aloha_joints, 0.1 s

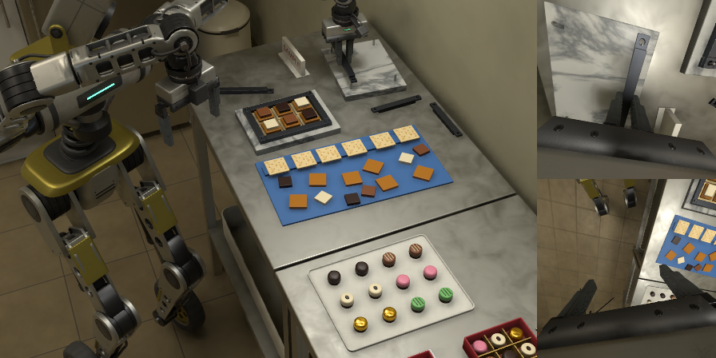R joints 136 4 -105 70 136 -97 63, 403 21 314, 0 0 -100, 0 100 0, 110. L joints 81 104 -83 78 93 -89 122, 246 660 59, 0 -1 -100, -53 -85 0, 15. Torso joints 396. Base. Camera 1409 -709 1329, -53 49 -69, 71 71 -4
[1.418, 1.821, -1.445, 1.357, 1.620, -1.555, 2.122, 0.14, 2.376, 0.072, -1.829, 1.221, 2.382, -1.699, 1.094, 1.00, 0.396, 0.000, 0.000, 0.000]

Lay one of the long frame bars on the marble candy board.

[1.413, 1.835, -1.459, 1.374, 1.626, -1.538, 2.132, 0.00, 2.377, 0.073, -1.829, 1.221, 2.382, -1.699, 1.094, 1.00, 0.396, 0.000, 0.000, 0.000]
